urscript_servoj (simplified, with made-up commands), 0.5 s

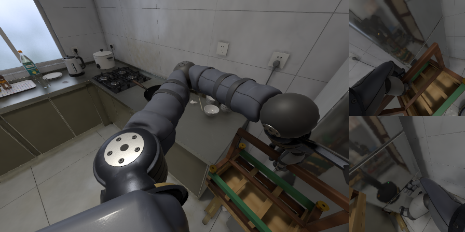R joints -24 10 0 128 25 -48 61, 427 -154 136, 37 77 -52, 82 -54 -21, 40, tips 15 20 124, 24 75 125, 6 74 125, -10 40 66, -22 39 59. L joints 97 50 -78 138 69 -94 82, 422 139 386, 0 0 -100, -100 6 0, 0, tips 16 -43 124, 21 -54 125, 5 -43 122, -12 -46 120, -28 -49 108. Torso joints 799. Base. Head 67 40. Camera 86 79 720, 30 70 -64, 92 -40 0
right: servoj([-0.4166, 0.1680, 0.0045, 2.2338, 0.4382, -0.8453, 1.0719])
right: rq_move(149)
right: set_thumb([0.015, 0.020, 0.124])
right: set_index([0.024, 0.075, 0.125])
right: set_middle([0.006, 0.074, 0.125])
right: set_ring([-0.010, 0.040, 0.066])
right: set_little([-0.022, 0.039, 0.059])
left: servoj([1.6971, 0.8760, -1.3607, 2.4048, 1.2107, -1.6399, 1.4231])
left: rq_move(255)
left: set_thumb([0.016, -0.043, 0.124])
left: set_index([0.021, -0.054, 0.125])
left: set_middle([0.005, -0.043, 0.122])
left: set_ring([-0.012, -0.046, 0.120])
left: set_little([-0.028, -0.049, 0.108])
set_torso([0.799])
set_base([0.000, 0.000, 0.0000])
set_head([1.1643, 0.6957])

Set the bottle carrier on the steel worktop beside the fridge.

right: servoj([-0.4216, 0.1692, 0.0055, 2.2361, 0.4403, -0.8412, 1.0707])
right: rq_move(148)
right: set_thumb([0.015, 0.019, 0.124])
right: set_middle([0.006, 0.075, 0.125])
right: set_little([-0.021, 0.039, 0.059])
left: servoj([1.7075, 0.8725, -1.3521, 2.4059, 1.2234, -1.6487, 1.4253])
left: set_thumb([0.010, -0.071, 0.109])
left: set_index([0.020, -0.040, 0.118])
left: set_middle([0.005, -0.040, 0.120])
left: set_ring([-0.012, -0.044, 0.119])
left: set_little([-0.028, -0.045, 0.107])
set_base([0.002, 0.000, 0.0334])
